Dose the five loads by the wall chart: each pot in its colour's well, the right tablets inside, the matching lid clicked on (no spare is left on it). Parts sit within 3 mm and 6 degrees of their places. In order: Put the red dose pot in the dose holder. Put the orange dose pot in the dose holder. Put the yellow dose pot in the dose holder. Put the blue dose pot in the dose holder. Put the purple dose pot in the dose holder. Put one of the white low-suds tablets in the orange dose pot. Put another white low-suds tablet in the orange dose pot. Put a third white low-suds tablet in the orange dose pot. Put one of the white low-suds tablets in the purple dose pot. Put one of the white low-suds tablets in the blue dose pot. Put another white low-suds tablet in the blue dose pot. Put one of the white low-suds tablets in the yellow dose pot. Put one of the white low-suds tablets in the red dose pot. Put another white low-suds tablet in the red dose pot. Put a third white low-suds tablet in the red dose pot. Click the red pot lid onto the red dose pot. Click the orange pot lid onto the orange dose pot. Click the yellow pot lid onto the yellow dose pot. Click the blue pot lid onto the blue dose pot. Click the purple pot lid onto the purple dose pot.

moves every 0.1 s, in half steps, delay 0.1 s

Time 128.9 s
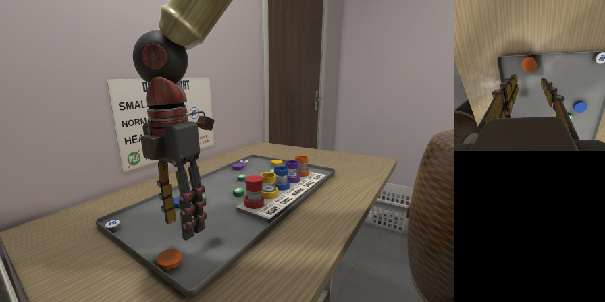C515 R475559350501600501423500564056e553420351

R488518483
R498506494499498503500
R502500499
hold
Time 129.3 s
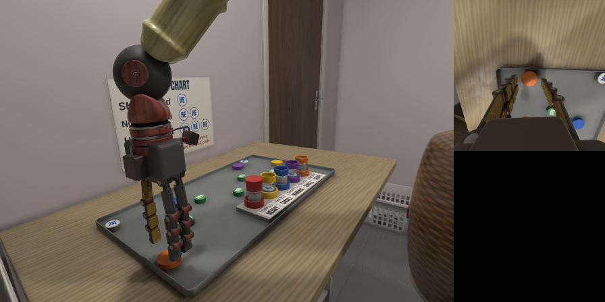C515 R470564345500600501419500559056e549425348

hold
R502510499
R504522498
R506530499
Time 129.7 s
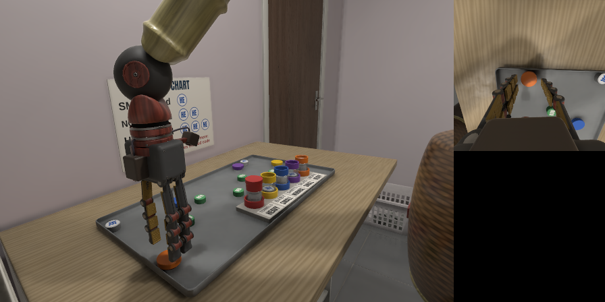C515 R470565345500600500419500559056e549426348

R504524500498500501480
R503514501
R502504499
R502498499
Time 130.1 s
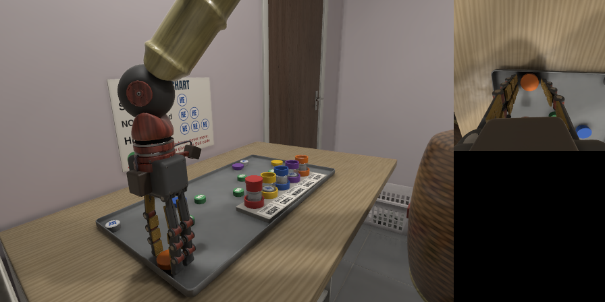C515 R470571345500600500419500559056e547429349

hold
hold
hold
hold
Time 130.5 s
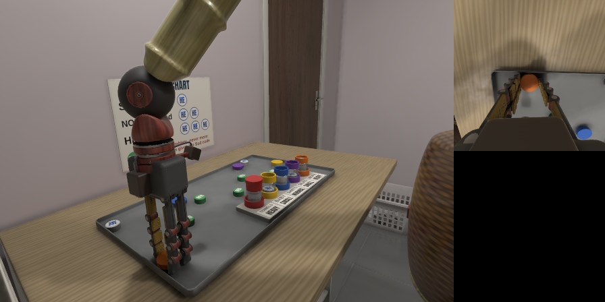C515 R470571345500600500419500559042e547429349

hold
R505476502501500502490
R509454507
R523432523500502500500
